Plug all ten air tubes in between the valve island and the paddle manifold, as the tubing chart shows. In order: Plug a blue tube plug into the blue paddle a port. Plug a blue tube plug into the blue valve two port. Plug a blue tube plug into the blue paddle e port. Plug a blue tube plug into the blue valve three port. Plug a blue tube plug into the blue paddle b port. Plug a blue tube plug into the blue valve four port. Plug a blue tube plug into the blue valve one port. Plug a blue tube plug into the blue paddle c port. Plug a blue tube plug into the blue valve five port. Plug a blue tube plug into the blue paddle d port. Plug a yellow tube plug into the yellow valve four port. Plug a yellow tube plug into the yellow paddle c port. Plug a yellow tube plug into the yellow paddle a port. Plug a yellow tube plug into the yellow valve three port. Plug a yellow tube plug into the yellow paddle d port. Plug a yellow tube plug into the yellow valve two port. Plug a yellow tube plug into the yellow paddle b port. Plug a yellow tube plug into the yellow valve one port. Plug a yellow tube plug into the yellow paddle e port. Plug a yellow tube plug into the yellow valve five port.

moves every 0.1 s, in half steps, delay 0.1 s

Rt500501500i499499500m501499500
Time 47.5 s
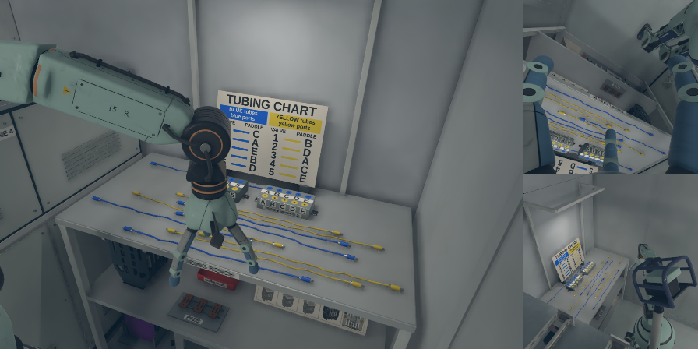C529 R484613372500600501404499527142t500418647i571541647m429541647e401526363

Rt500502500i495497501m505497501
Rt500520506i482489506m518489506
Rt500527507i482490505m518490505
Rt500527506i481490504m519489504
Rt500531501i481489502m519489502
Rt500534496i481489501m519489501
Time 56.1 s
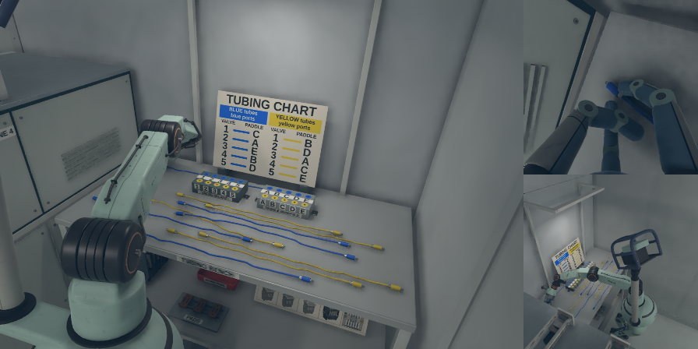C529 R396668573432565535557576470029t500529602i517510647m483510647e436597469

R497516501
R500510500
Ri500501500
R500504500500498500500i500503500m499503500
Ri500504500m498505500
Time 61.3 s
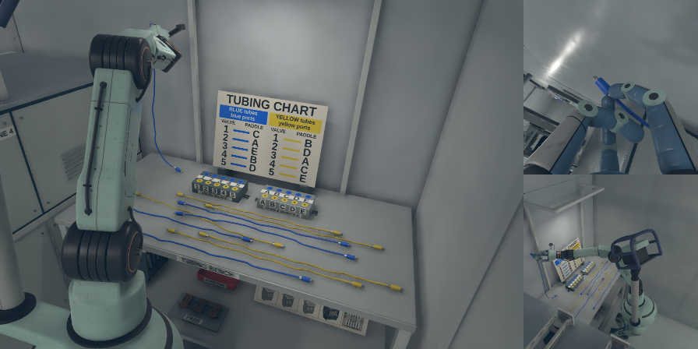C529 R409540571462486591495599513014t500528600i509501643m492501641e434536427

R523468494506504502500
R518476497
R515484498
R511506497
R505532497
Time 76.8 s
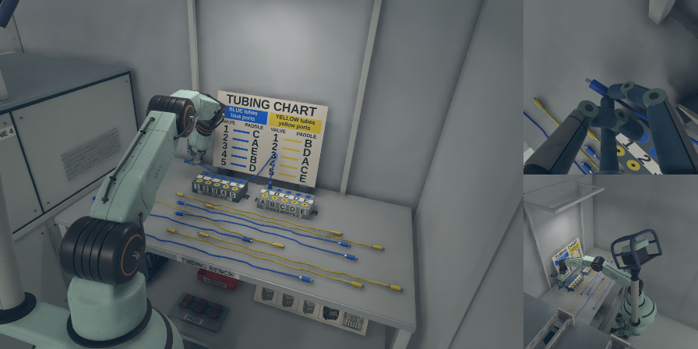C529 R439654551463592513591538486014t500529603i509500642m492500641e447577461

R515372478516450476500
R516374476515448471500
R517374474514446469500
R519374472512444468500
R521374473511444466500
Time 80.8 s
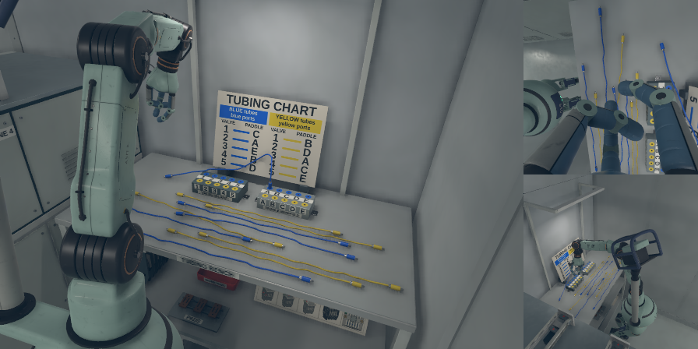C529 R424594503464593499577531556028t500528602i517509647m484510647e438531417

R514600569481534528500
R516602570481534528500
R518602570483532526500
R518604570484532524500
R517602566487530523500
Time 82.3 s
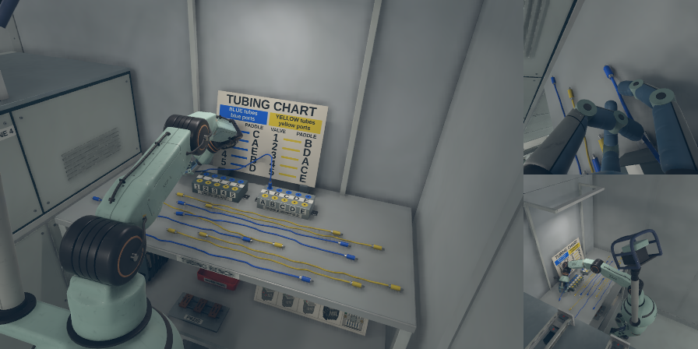C529 R430662546424564505564577495028t500528602i517509647m484510647e456591465

hold
R487500500499502491500
R472500502498502480500
R461502503498504466500
R458506502496506459500
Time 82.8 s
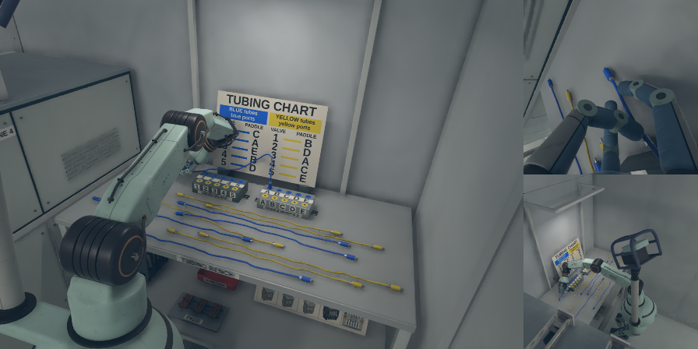C529 R427662547428569506569572494028t500528602i517509647m484510647e453587464

R462510501497504470500
R470514503498502485500
R480520502500500494500
R489522501
R494520500
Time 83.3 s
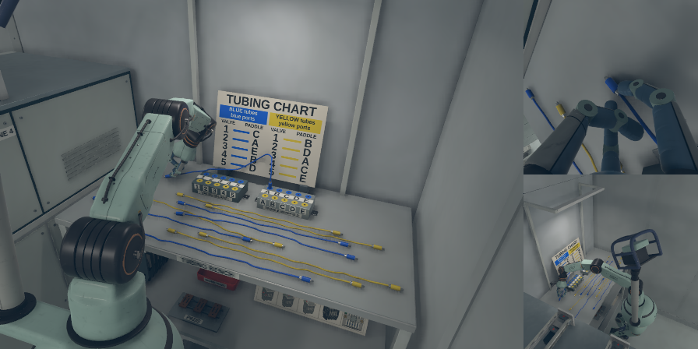C529 R418666547446584506583555491028t500528602i517509647m484510647e443580464

R497516501
hold
R500502500
hold
hold
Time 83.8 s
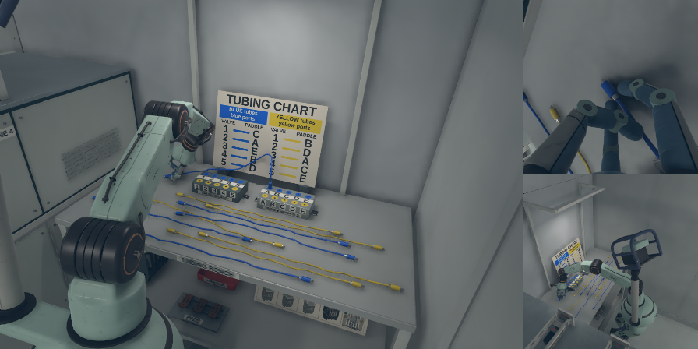C529 R418669547446584506583555491028t500528602i517509647m484510647e443582464

Ri492495500m508495500
Ri484491491m516491491
Ri484491491m516491491
Ri484491490m515491490
Ri483495489m516494489
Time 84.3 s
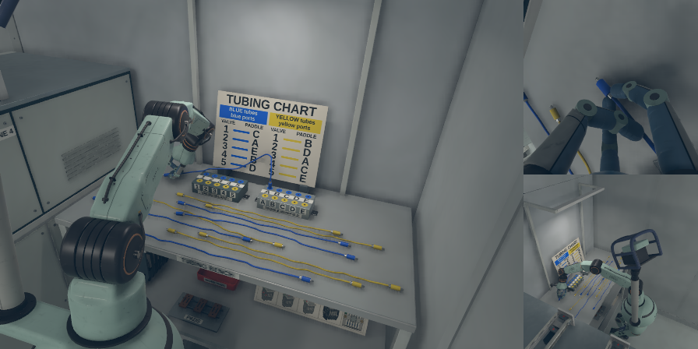C529 R418669547446584506583555491016t500528602i510502644m491502644e443582464

Ri482498489m518497489
Rt500500499i482500490m518499490
Rt500500498i483500491
hold
hold
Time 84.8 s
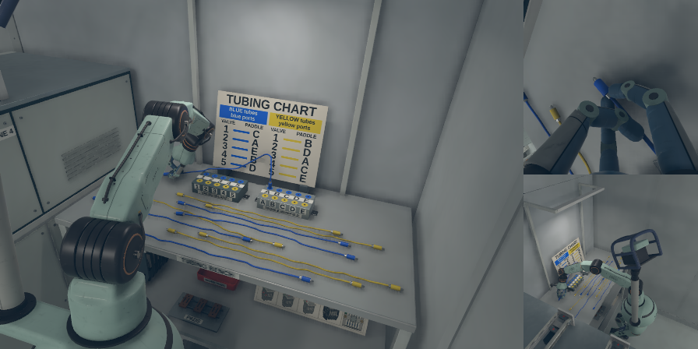C529 R418669547446584506583555491015t500528601i509500643m491500643e443582464

hold
hold
R501478498
R503452497501498498500
R508424494506490494500
R511402491514480490500
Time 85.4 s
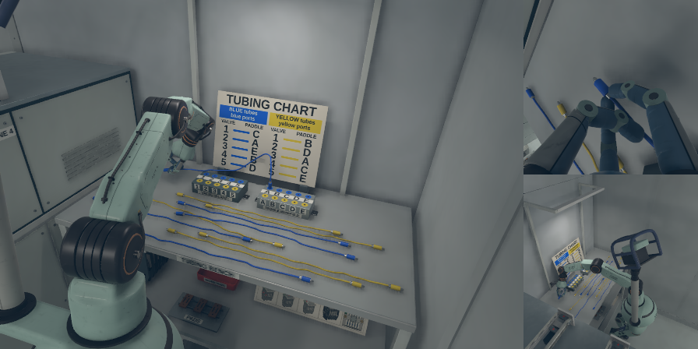C529 R418662547447584506584554493015t500528601i509500643m491500643e443579463

R519386485519470485500
R525376480521462479500
R529374480522456475500
R532372478523452472500
R534376477523452467500
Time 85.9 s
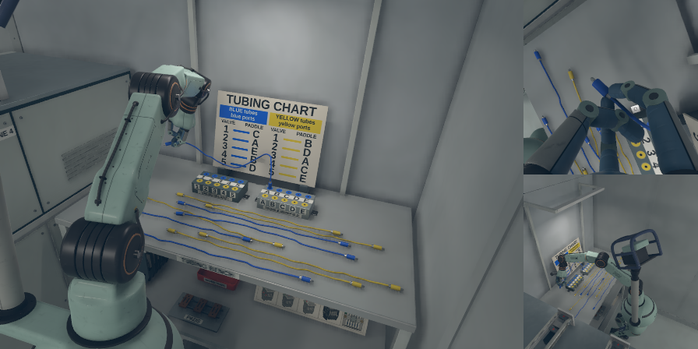C529 R426626541462592509587533536015t500528600i509500643m491500643e441557450

R539376476521450465500
R543380476518450464500
R547382477516454461500
R551382476514458460500
R556384475512462462500
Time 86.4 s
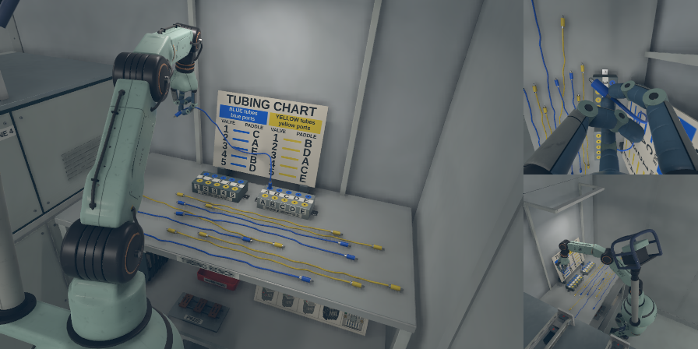C529 R439593535490598516566495574015t500528601i509501643m491500643e438546439

R565390478509468463500
R576398477507476464500
R591412478504486466500
R599434478503494470500
R596486481500500479500
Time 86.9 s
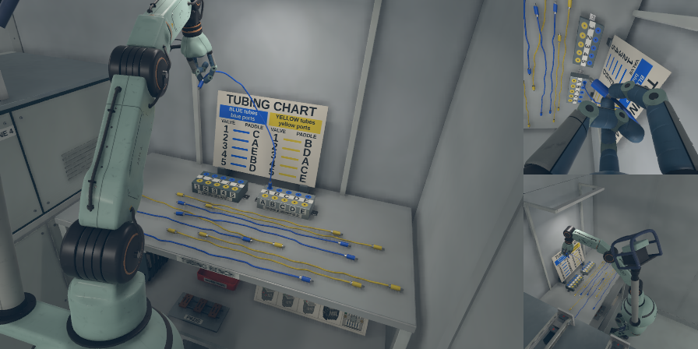C529 R459569530514596523546473585015t500528600i509501643m491500643e440543436

R582536486498504487500
R541582496
R498614508
R473628513
R468630515
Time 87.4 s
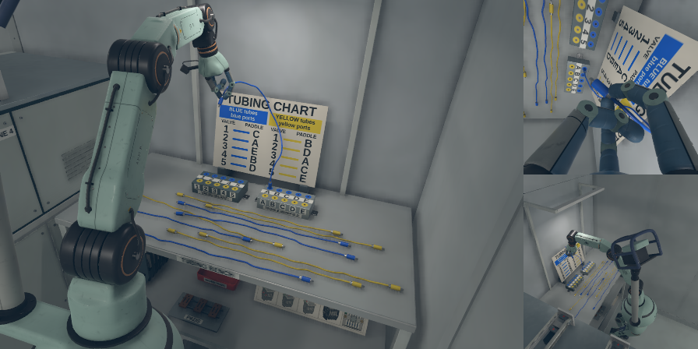C529 R471587528522595522545470584015t500528601i509501643m491500643e442539430

R471628514
R473626513503500499500
R479614512511510493500
R484598510519522487500
R487574507522530482500
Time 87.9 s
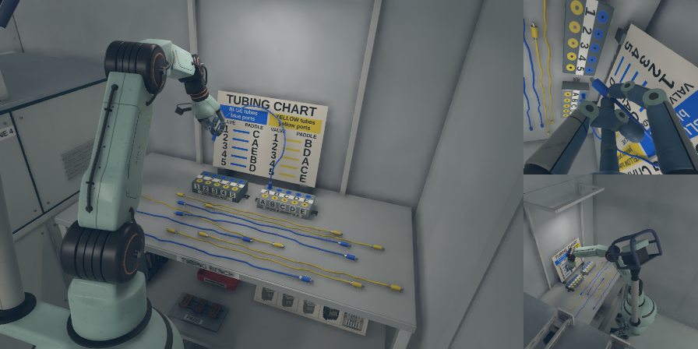C529 R465620532528593525549464580015t500528600i509501643m491500643e439540432

R491554503527534479500
R492542504528534477500
R494540505528534477500
R494542506530536476500
R493546508530538476500
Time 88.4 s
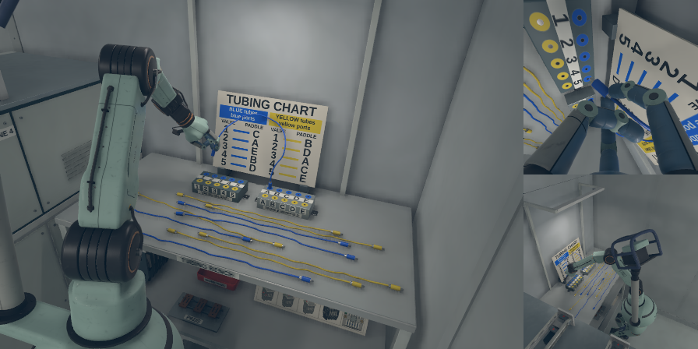C529 R464634533555577533559437550015t500528601i509501643m491500643e434543436

R497554510530538476500
R498562512529534475500
R500558513520522483500
R501544511511510493500
R503522505
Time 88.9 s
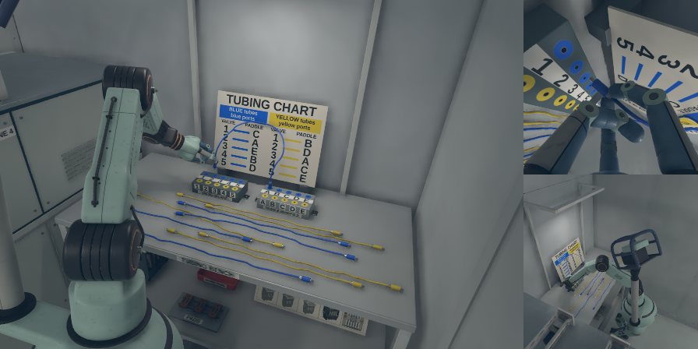C529 R464648536576557530555418517015t500528600i509501643m491500643e427556450

R502506501500500500500
hold
hold
R497508495
R494516492
R495516494
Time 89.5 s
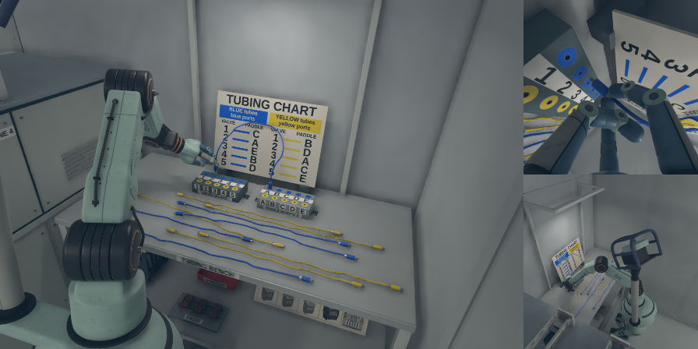C529 R464651536577557529555418516015t500528601i509501643m491500643e426559452

R499514497
R500512500
R500510500
R497506501494500498500
R495504503490500499500
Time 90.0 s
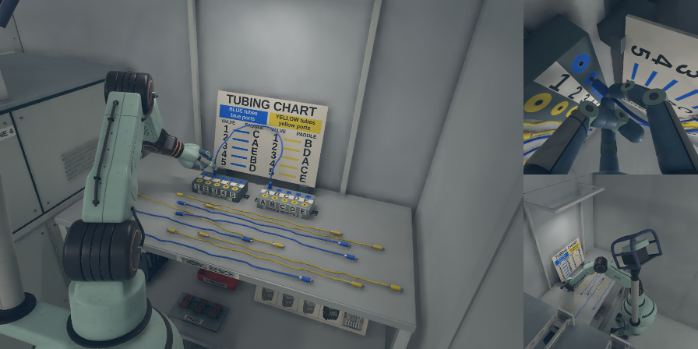C529 R463655535577557529555418516015t500528600i509501643m491500643e426561453

R495502503492500500500
hold
hold
hold
R500502500
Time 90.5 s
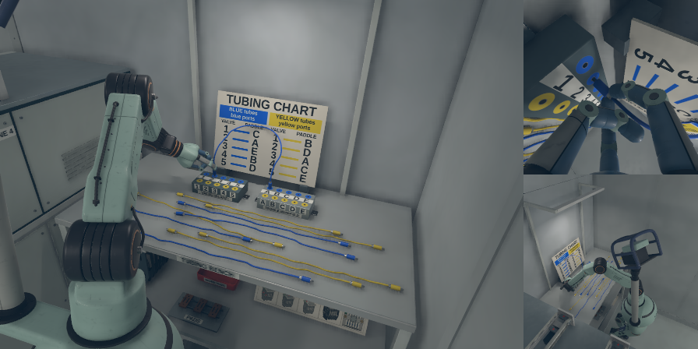C529 R463655535577558526554418520015t500528601i509501643m491501643e425562454

R502504501
R500510500
R500514500
R498518499
R498520499500500500500
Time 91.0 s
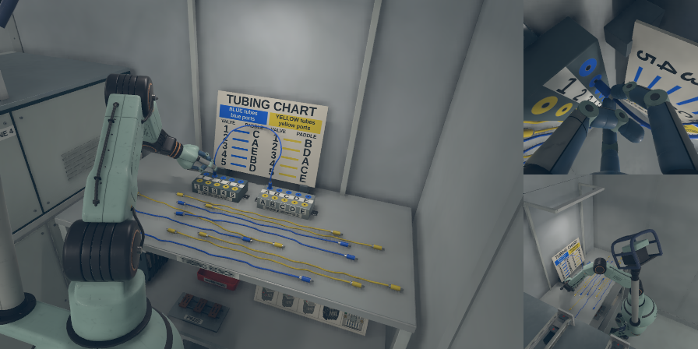C529 R463656535577558527554418520016t500528600i509504643m491504643e425563455

R500518500
R502516501
R502512501
R500510500
R502498501
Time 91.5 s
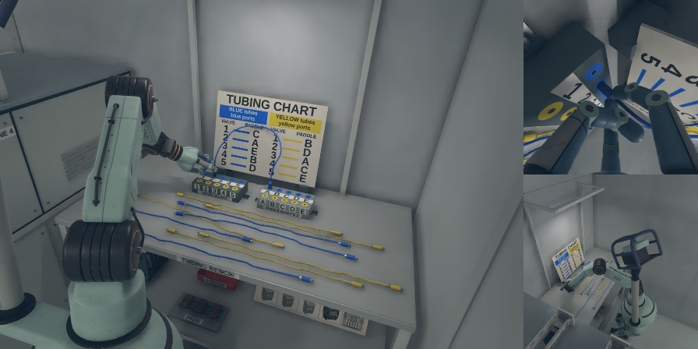C529 R462658535577557527554418520017t500528601i509506644m491506644e425564455

R506488502
R504488501
hold
R500494500
hold
Rt500500501i502503498m498503499
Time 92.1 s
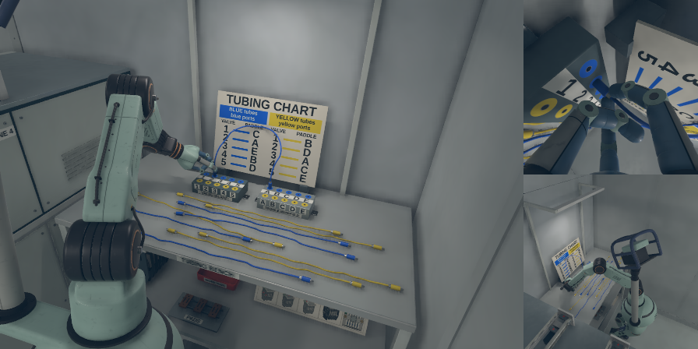C529 R463657535577558526554418520015t500528600i509501643m491500643e426563455

Rt500500502i507505499m493505499
hold
Ri507505499m493505499
Rt500500498i506505503m493506503
Ri502504504m497504504
